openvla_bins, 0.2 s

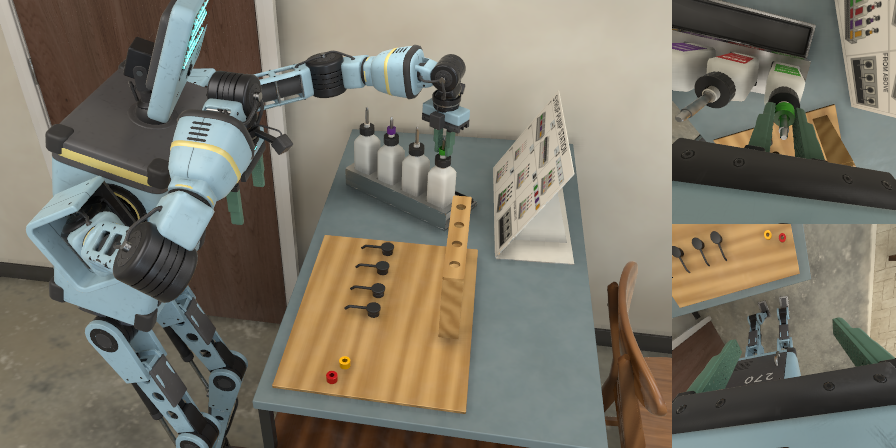R -159 -47 1304, 3 80 60, -23 59 -78, 110. L 273 -191 1827, 4 80 60, 72 39 -57, 22. Base. Camera 1172, -4 -80 -60

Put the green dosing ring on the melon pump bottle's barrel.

128 128 128 128 128 128 255 128 128 128 128 128 128 41 128 128 128
